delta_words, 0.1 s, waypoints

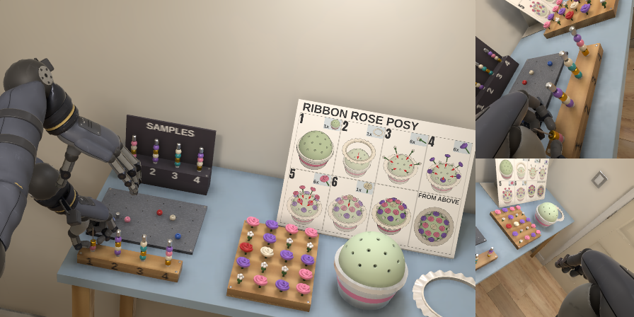R -150 800 1088, 0 100 0, 98 0 17, 96, tips 15 -12 123, 21 106 124, 4 106 125, -13 107 122, -28 104 102. L -185 1128 1299, 0 100 0, -81 0 -58, 6, tips 17 -31 106, 18 -61 108, 6 -43 69, -10 -41 61, -22 -40 55. Camera 1162, 6 56 83, 99 -11 0

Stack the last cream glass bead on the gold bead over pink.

R right 0 L right 4 up 60 away 3 cw 7 open 3t500502500i499497500m500500505r500501504l501501504
